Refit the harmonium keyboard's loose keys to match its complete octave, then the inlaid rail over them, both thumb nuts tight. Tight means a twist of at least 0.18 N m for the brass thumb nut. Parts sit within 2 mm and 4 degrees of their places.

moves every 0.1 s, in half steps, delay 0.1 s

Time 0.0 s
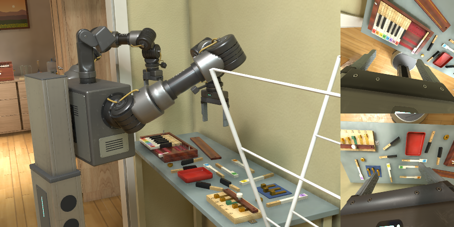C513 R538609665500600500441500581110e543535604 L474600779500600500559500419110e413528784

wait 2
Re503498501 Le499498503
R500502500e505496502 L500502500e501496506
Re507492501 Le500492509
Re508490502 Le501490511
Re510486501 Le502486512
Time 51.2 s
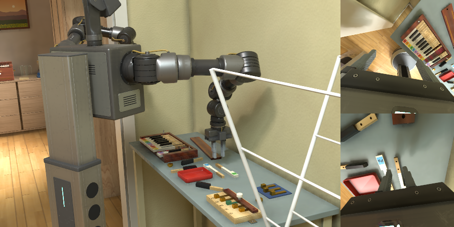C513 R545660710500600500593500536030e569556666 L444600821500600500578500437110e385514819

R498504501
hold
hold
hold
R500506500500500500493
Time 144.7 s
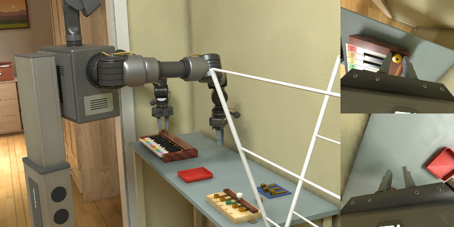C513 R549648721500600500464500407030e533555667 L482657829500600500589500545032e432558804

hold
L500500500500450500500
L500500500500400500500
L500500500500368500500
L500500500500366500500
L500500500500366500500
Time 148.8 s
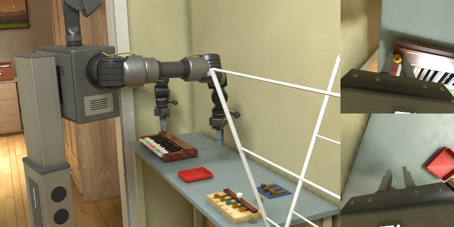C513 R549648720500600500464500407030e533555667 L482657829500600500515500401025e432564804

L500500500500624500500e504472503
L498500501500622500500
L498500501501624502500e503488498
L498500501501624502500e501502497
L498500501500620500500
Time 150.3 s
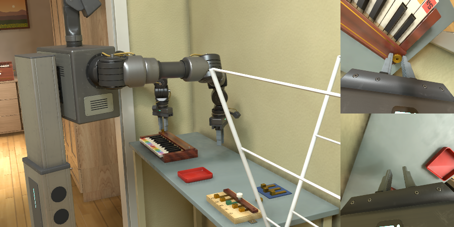C513 R549648721500600500464500407030e533555667 L482657829500600500434500575024e432559804

L500500500500584500500e500502500
L500500500500500500500e500500500
hold
hold
hold
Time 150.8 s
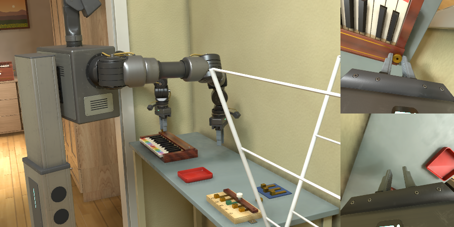C513 R549648721500600500464500407030e533555667 L482658829500600500450500587024e432560804

hold
R500500500500500500514 L500500500500500500514
L500500500500500500510
hold
hold
hold
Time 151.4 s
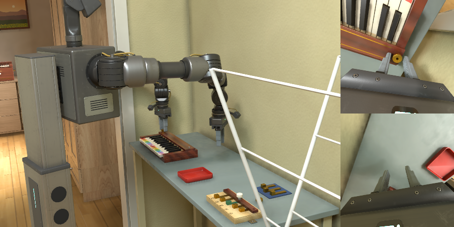C513 R549648721500600500464500407044e533555667 L482658830500600500450500587034e432560804

R500498496 L499494498
R501498490 L499486498
R506498467 L500470500
R513500438500498500500 L500454500500500500496
R521500403 L500450500
R526500375500496500500 L499460498
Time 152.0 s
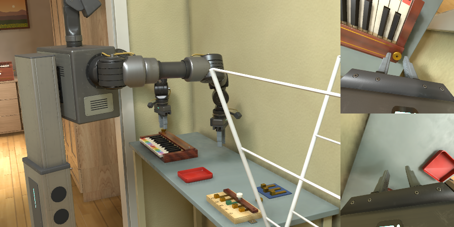C513 R550648713500600500464500407044e537554656 L482652830500600500450500587033e431554806

R528500358 L499478498
R529500355500496500500e519488367
R529500355e509486369 L500498500
R529498355500496500500e500488369
R526500355e493492373
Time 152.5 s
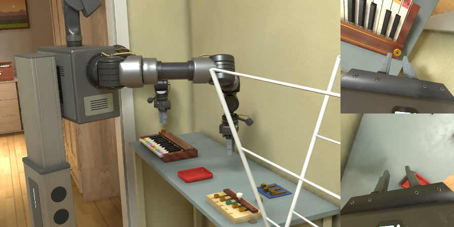C513 R557648680501600500467501406044e541551624 L482648829500600500450500587030e430552806

R528500354498496501500e483492381
R529500355e478494388
R530498357500496500500e472494389
R530504354e466494395
R529510355500496500500e464500408
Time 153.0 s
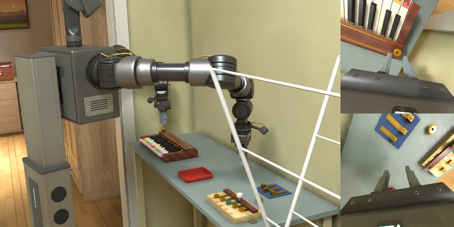C513 R565648645500600500470500405044e535550596 L482648829500600500450500587030e430552806

R526528363
R523544382
R517556412500498500500
R511556446
R506546474
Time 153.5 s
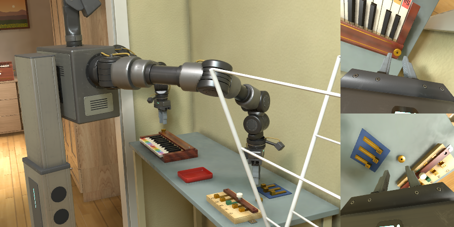C513 R570656617500600501472500404044e530554585 L482647829500600500450500587030e430552806

R502530492
R502512499
hold
R500500500
hold
hold
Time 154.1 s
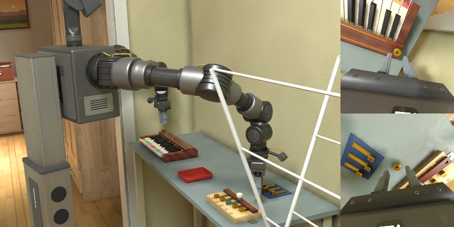C513 R571662615500600500472500404044e530556585 L482648829500600500450500587030e430552806

R498506501500500500493
R498514501
R500528500
R501536502
R500536500
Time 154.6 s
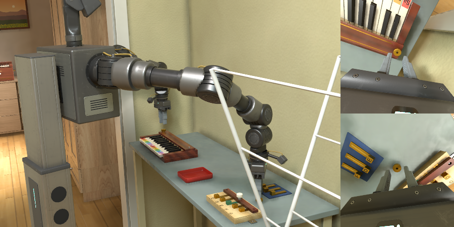C513 R571666615500600500472500404037e531559587 L482648829500600500450500587030e430552806

R501526502
R500512500
R498504501499500498463
hold
hold
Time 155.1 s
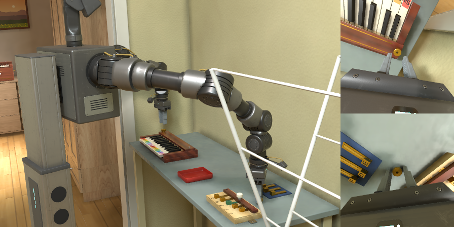C513 R571670615501600500472500404025e531561588 L482648829500600500450500587030e430552806

hold
R500498500
R500490500
R499478503500498500500
R494452515500490500500
R485426531500478500500
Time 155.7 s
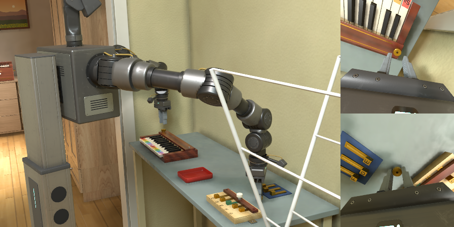C513 R571666616501600500474500403024e531558587 L482648829500600500450500587030e430552806

R474414563500458500500e507452501
R461422591499438503500
R453448616499420503500
R446474629499410503500
R442492634500406500500
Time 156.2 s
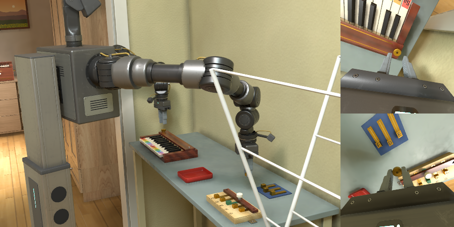C513 R561651638500600500526500403024e534550593 L482648829500600500450500587030e430552806

R443498635500406500500e534488598
R442500634501406502500
R443498635501406502500
R443498635501408502500
R443498635502406499500
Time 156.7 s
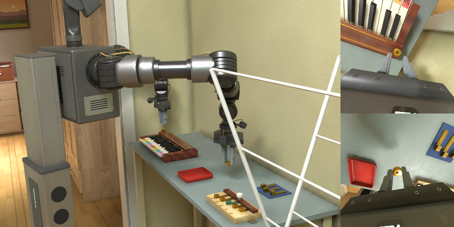C513 R548650670500600500586500449024e541548619 L482648829500600500450500587030e430552806

R443500635502406499500e502492634
R444500633500408500500e494490636
R445498634501406502500e485490637
R445498634500406500500e475494636
R444500633500406500500e465496634
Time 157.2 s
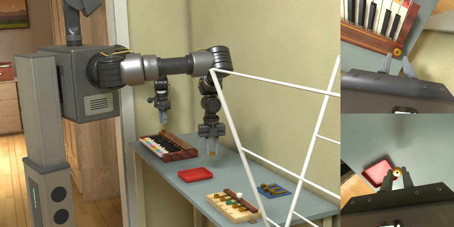C513 R534650702500600500597500526024e538546651 L482647829500600500450500587030e430552806

R442500634500408500500e455492636
R443498635503406501500
R445498634503406501500
R447500626502410499500
R451500617500418500500
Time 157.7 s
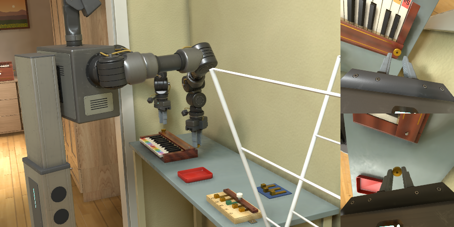C513 R520651734500600500551500586024e524546683 L482648829500600500450500587030e430552806

R459506594500434500500
R471512567502454499500
R486516536502474499500
R494514515
R501510502
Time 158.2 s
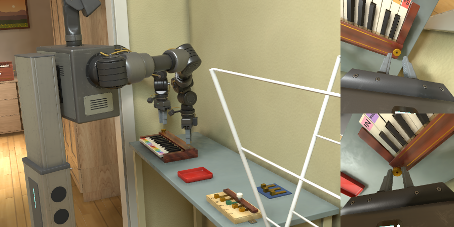C513 R514653748500600500518500598024e512548697 L482648829500600500450500587030e430552806

R499504498500500500500
hold
hold
hold
R502502499
R502504499
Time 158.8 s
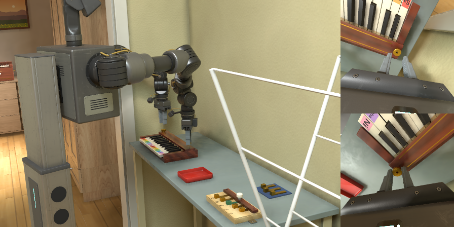C513 R514654748500600500518500598024e512549697 L482648829500600500450500587030e430552806

R500508500
R498508501
R500510500
R500510500
R500500500
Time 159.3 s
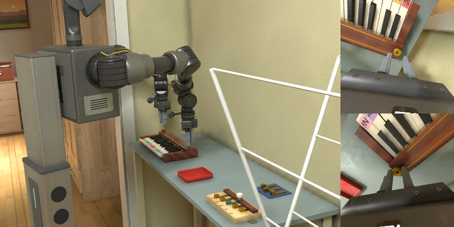C513 R514655748500600500518500598024e512550697 L482648829500600500450500587030e430552806

hold
hold
hold
hold
hold
R502498499
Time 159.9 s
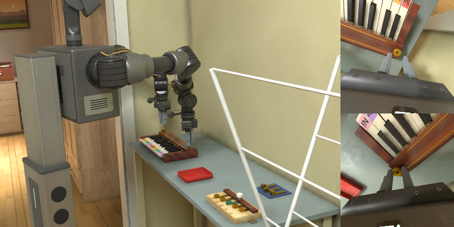C513 R514655748500600500518500598024e512550697 L482648829500600500450500587030e430552806

R502496499
R500494500
R500492500
R500492500
R500494500
hold
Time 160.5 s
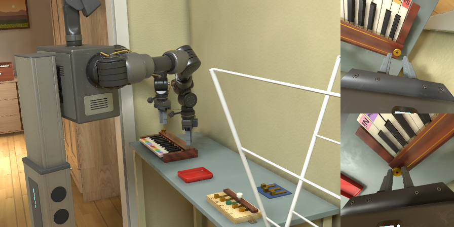C513 R514654748500600500518500598024e512549697 L482648829500600500450500587030e430552806

hold
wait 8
R499502498
R500504500
R502508499
R500508500
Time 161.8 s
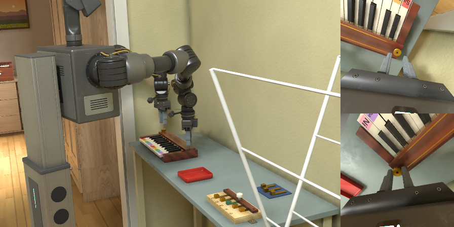C513 R514655748500600500518500598024e512549697 L482648829500600500450500587030e430552806

R500510500
R500510500502498499500
hold
R499504498
R500500500
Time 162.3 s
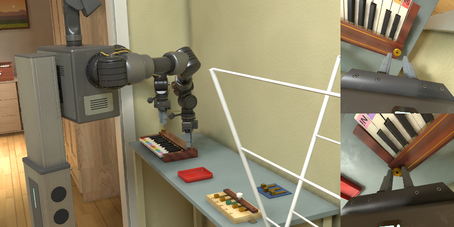C513 R514657748500600500517500599024e512551697 L482648829500600500450500587030e430552806

hold
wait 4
R498500501501550502500
R498500501501600502500
R498500501500630500500
R498500501500632500500
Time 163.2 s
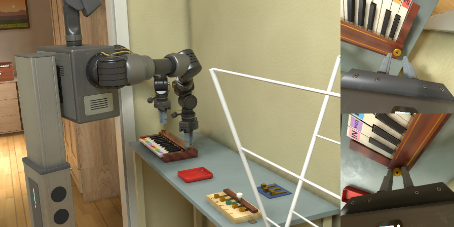C513 R514657748500600500563500577024e513555695 L482648829500600500450500587030e430552806

R498500501500634500500
R498500501500634500500
R498500501500636500500
R498500501500636500500
R498500501500634500500e501520493
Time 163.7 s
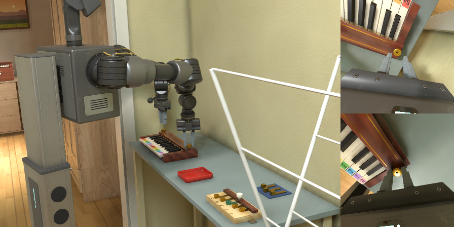C513 R514657748500600500597500477024e515563693 L482648829500600500450500587030e430552806

R500500500502634499500e503506496
R500500500500634500500e501502497
R500500500500634500500e500502500
R500500500500632500500e499500503
R500500500500634500500e499498503
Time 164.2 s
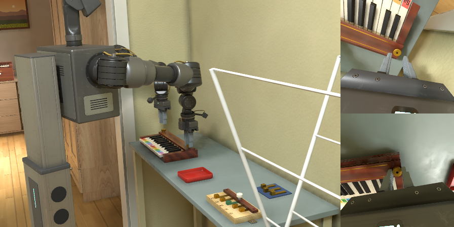C513 R514657748500600500524500403024e515564692 L482648829500600500450500587030e430552806

R500500500500636500500e499498503
R500500500500634500500e499502503
R500500500500632500500e499500503
R500500500500634500500e499500503
R500500500498634501500e497498506
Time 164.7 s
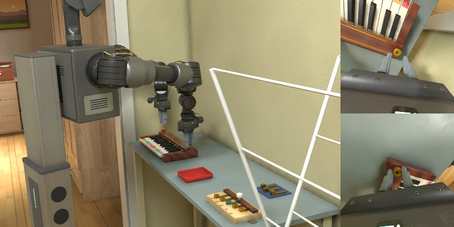C513 R514657748500600500423500436024e515564693 L482648829500600500450500587030e430552806

R500500500498634501500e497502499
R497500499500636500500e500502500
R497500499500634500500e501500502
R498500501500634500500e499502503
R497500499500626500514e501504502
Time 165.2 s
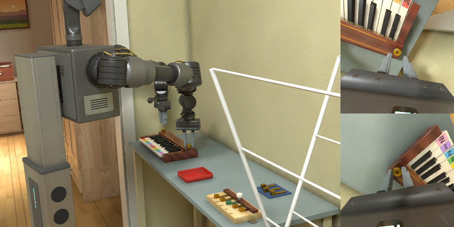C513 R514657748500600500408500539024e515564693 L482648829500600500450500587030e430552806

R497500499500588500508
hold
hold
hold
hold
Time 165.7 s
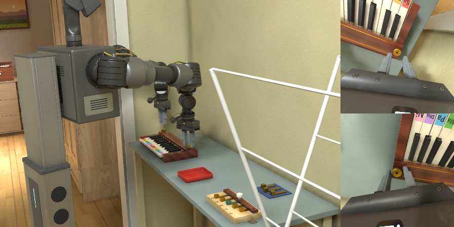C513 R514657748500600500430500571032e515564693 L482648829500600500450500587030e430552806

R500500500500492500500
R500500500500452500500
R500500500500404500500e497474511
R502498499500374500500
R502498499500368500500
R500500500500366500500
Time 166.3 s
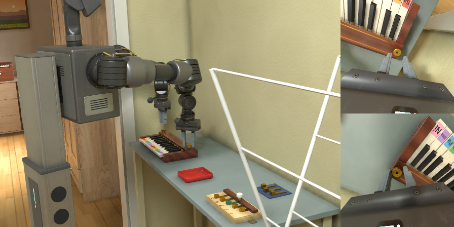C513 R514657748500600500401500517032e514559694 L482648829500600500450500587030e430552806

R500500500500366500500e491464517
R499500498500364500500
R500498500500364500500e495480507
R497498499500366500500e500496500
R500500500501368502500e503504498
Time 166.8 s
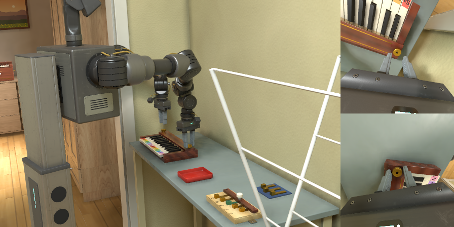C513 R514657748501600500442500419032e513554696 L482648829500600500450500587030e430552806

R502500499500366500500e500496500
R500500500500366500500e500500500
R498500501500364500500e499500498
R500500500501366502500e503502498
R502500499500366500500e501500502
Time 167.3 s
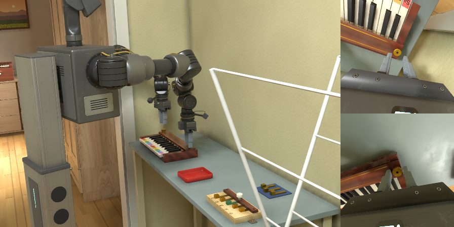C513 R514657748500600500546500411032e513554696 L482648829500600500450500587030e430552806

R500498500500364500500e500502500
R498500501500366500500e498502501
R500500500501368502500e502500499
R500500500501366502500e501498502
R499500498501366502500e502498499
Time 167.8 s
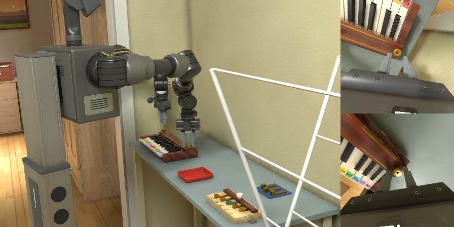C513 R514657748500600500600500502032e513553696 L482648829500600500450500587030e430552806

R499500498502364499500e503498501
R500500500502364499500e503504501
R500498500500366500500
R499500498500374500468
R500498500500414500500
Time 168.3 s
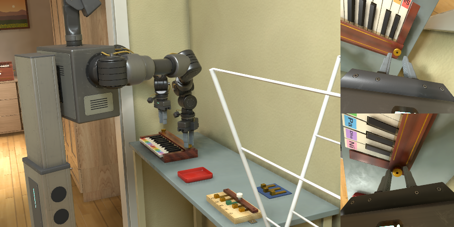C513 R514657748500600500542500591032e512552697 L482648829500600500450500587030e430552806

R500498500500462500500
R500500500
hold
hold
R500500500500508500500
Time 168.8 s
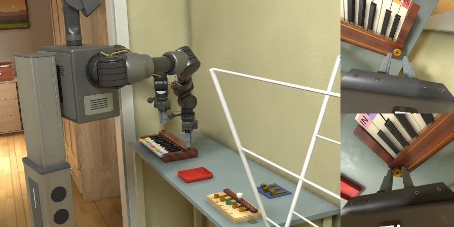C513 R514657748500600500516500599024e512550697 L482648829500600500450500587030e430552806

R500500500500550500500
R500500500500596500500
R500500500500626500500
R500500500500634500500
R500500500500632500500
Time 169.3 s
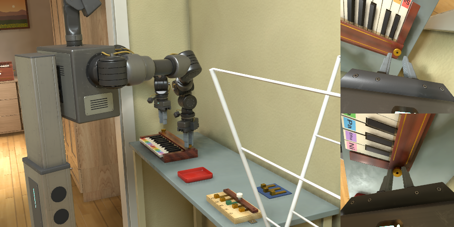C513 R514657749500600500578500562024e514556695 L482648829500600500450500587030e430552806

R499500498500634500500
R499500498500636500500
R499500498500636500500
R499500498500636500500e502526492
R499500498500632500500e501512497
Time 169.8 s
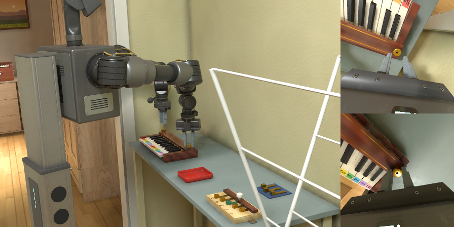C513 R514657749500600500590500457024e515563693 L482648829500600500450500587030e430552806

R497500499500634500500e499502503
R497500499500634500500e499500498
R497500499500636500500e498500501
R497500499500634500500e498500501
R497500499500636500500e498500505
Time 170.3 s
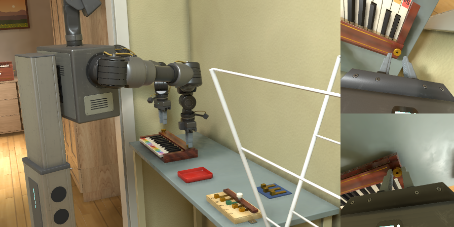C513 R514657748501600500501500400024e515564693 L482648829500600500450500587030e430552806

R497500499500632500500e499502503
R496500500500634500500e498500501
R497500502500634500500e497498502
R497500502500636500500e496500505
R497500502501634502500e500504500
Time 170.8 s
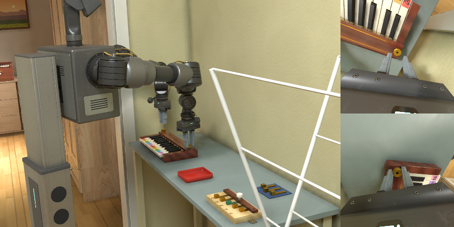C513 R514657748501600499411500454024e514564693 L482648829500600500450500587030e430552806

R498500501501636502500e502502499
R498500501500634500500e500498500
R499500503500634500500e499498498
R499500503500628500515e499502498
R499500503500584500508
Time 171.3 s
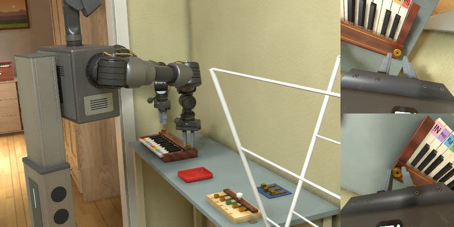C513 R514657748500600499419500558024e514564693 L482647829500600500450500587030e430552806

R499500503500538500500
R500500500
hold
hold
hold
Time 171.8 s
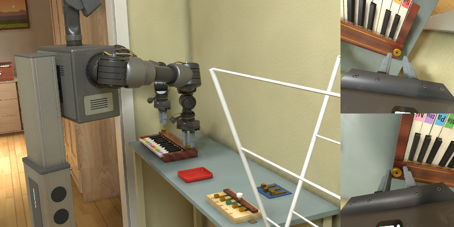C513 R514657748500600499430500571032e514565693 L482648829500600500450500587030e430552806

hold
R500500500502452499500
R500500500502402499500
R502500499500370500500e497468511
R500500500500368500500
R500498500500366500500
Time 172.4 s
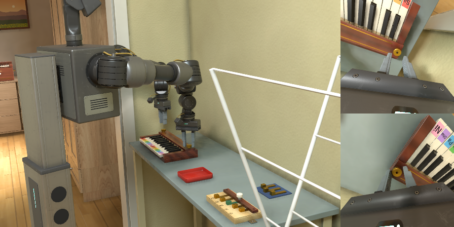C513 R514657748500600500401500517032e514560694 L482648829500600500450500587030e430552806

R497498499500366500500e492462511
R499498498500366500500
R500500500500366500500e493480508
R500500500500366500500e499498503
R500500500500366500500e501500502
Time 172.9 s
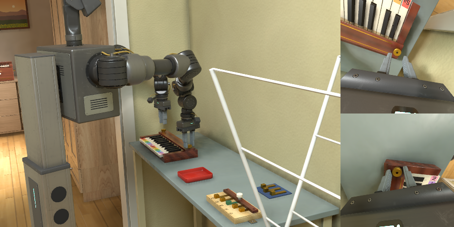C513 R514657748500600500441500419032e513554696 L482648829500600500450500587030e430552806

R502500499500366500500e502500499
R500500500500366500500e501502497
R500500500501366502500e502500499
R499500498500366500500e501498497
R500500500500366500500e499500498
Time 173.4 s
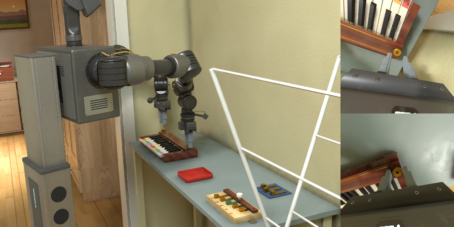C513 R514657748500600500546500411032e513554696 L482647829500600500450500587030e430552806

R498500501500366500500e499502498
R500498500500366500500e501500502
R499500498500366500500e500498500
R500500500500364500500e500500500
R500500500501366502500e502502499
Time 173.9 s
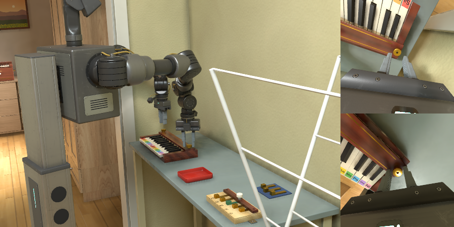C513 R514657748500600500600500502032e513554696 L482648829500600500450500587030e430552806

R500500500501366502500e502500499
R502498499500366500500e501500497
R499500498500364500500
R498498501500372500468
R500500500500416500500
